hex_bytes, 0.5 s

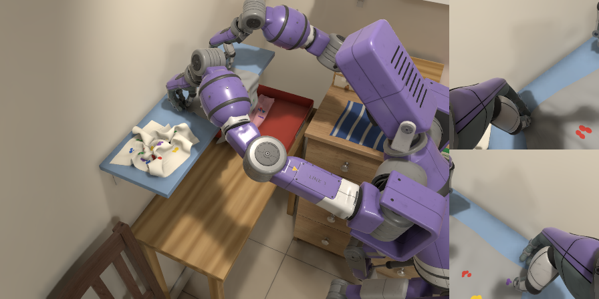R -41 805 1128, 0 100 0, -88 -1 48, 31, tips 15 24 124, 21 70 125, 4 70 125, -13 70 122. L -150 813 942, 0 100 0, 86 0 -51, 0, tips 17 -45 122, 21 -57 126, 4 -53 124, -12 -50 122. Base. Camera 1168, -3 73 68, 100 4 0

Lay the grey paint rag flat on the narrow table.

80280186D800800800C2080B85D7F38007D97F48007E28018007E6800800800800800800800FFF800800800800800800800800800800800800800800800
